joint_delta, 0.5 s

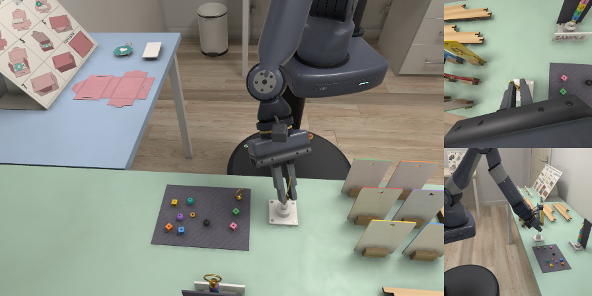R joints 41 47 99 79 27 62, 505 -253 73, 61 6 -79, 11 -99 1, 11. Torso joints 480. Camera 819 -419 566, -69 9 -72, 18 98 -4

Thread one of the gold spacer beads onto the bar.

R501528497547497446515
